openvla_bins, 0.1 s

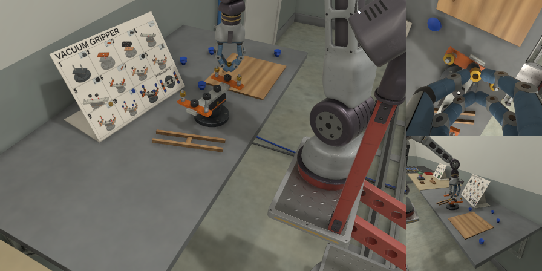R 86 -238 1180, 0 76 65, 100 4 -6, 12, tips 19 -12 146, 18 16 146, -18 7 146, -18 -4 147. Base. Camera 750, 0 -76 -65

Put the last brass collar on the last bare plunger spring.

121 139 113 129 126 126 0 128 128 128 128 128 128 128 128 128 128 128 128 128 128 128
